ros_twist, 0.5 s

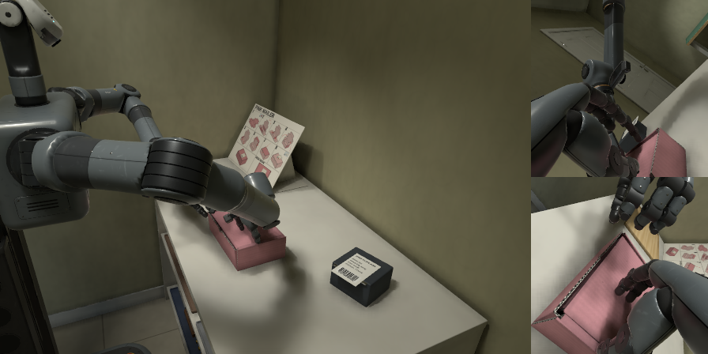R 529 -127 92, 28 1 -96, -6 100 -1, 66, tips 17 7 124, 27 89 125, 6 90 125, -16 89 121. L 426 -52 146, 49 -50 -72, -20 74 -65, 50, tips 17 -14 124, 27 -80 125, 6 -80 125, -16 -80 121. Base. Camera 180 -947 681, 39 82 -42, 91 -42 3

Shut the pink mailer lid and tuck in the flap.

right_twist: {linear: {x: 0.002, y: -0.010, z: 0.055}, angular: {x: 0.00, y: 0.00, z: 0.00}}
right_gripper: {position: 0.056}
right_thumb: {thumb_x: 0.000, thumb_y: 0.017, thumb_z: 0.000}
right_index: {index_x: -0.002, index_y: -0.020, index_z: -0.001}
right_middle: {middle_x: 0.000, middle_y: -0.018, middle_z: 0.000}
right_ring: {ring_x: 0.001, ring_y: -0.020, ring_z: 0.000}
left_twist: {linear: {x: 0.030, y: 0.050, z: 0.002}, angular: {x: 0.04, y: 0.03, z: -0.02}}
left_gripper: {position: 0.049}
left_thumb: {thumb_x: 0.000, thumb_y: 0.000, thumb_z: 0.000}
left_index: {index_x: 0.000, index_y: 0.000, index_z: 0.000}
left_middle: {middle_x: 0.000, middle_y: 0.000, middle_z: 0.000}
left_ring: {ring_x: 0.000, ring_y: 0.000, ring_z: 0.000}
cmd_vel: {linear: {x: 0.000, y: 0.000}, angular: {z: 0.000}}
